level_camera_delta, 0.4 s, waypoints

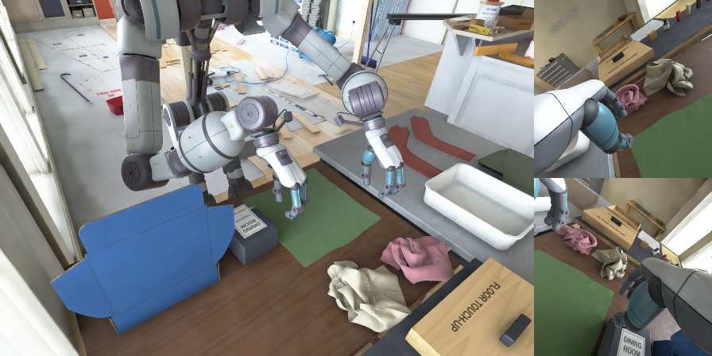R 68 581 640, -1 100 1, 58 1 -82, 40, tips 21 28 153, 30 88 155, 6 89 154. L 333 589 729, 0 100 0, -58 0 82, 40, tips 22 -28 153, 30 -88 155, 6 -88 154. Base. Camera 736, 2 61 79, 100 -3 0

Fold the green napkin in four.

R547558463499500499499t500500500i500500499m500500500 L517556521500500500499t500500500i500500499m500500500 B500500500
